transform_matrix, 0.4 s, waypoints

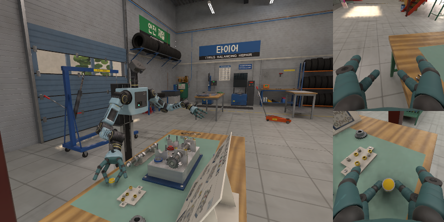R 421 -741 39, 40 -69 -60, -86 -50 0, 112, tips 19 -66 131, 19 66 131, -19 20 132, -19 -20 132. L 606 296 145, 87 -15 -47, -17 -99 0, 112, tips 19 66 131, 19 -66 131, -19 -28 131, -19 29 131. Base. Camera 942 -1271 463, -41 90 -17, 91 41 -1
right matrix: 0.303 -0.864 0.403 0.421 -0.521 -0.504 -0.689 -0.741 0.798 -0.001 -0.603 0.039; gripper: 0.112; thumb: 0.019 -0.066 0.131; index: 0.019 0.066 0.131; middle: -0.019 0.020 0.132; ring: -0.019 -0.020 0.132
left matrix: 0.464 -0.170 0.870 0.606 -0.078 -0.985 -0.151 0.296 0.883 0.002 -0.470 0.145; gripper: 0.112; thumb: 0.019 0.066 0.131; index: 0.019 -0.066 0.131; middle: -0.019 -0.028 0.131; ring: -0.019 0.029 0.131
base: 0.000 0.000 0.000

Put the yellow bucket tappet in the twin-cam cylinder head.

right matrix: 0.306 -0.863 0.401 0.430 -0.524 -0.504 -0.686 -0.725 0.795 0.000 -0.607 0.113; gripper: 0.111; middle: -0.019 0.004 0.127; ring: -0.019 -0.004 0.126
left matrix: 0.464 -0.170 0.870 0.607 -0.078 -0.986 -0.151 0.296 0.883 0.003 -0.470 0.145; middle: -0.019 -0.029 0.131
